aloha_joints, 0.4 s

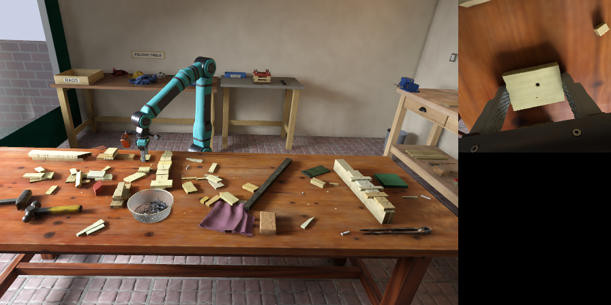R joints 38 -9 128 0 61 48, 418 -280 784, 0 0 -100, 100 7 0, 66. Base. Camera 1891 183 1543, -90 1 -44, 0 100 4
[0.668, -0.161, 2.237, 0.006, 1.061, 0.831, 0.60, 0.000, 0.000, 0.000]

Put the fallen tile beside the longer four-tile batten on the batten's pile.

[0.694, -0.179, 2.149, 0.005, 1.167, 0.805, 0.52, 0.000, 0.000, 0.000]
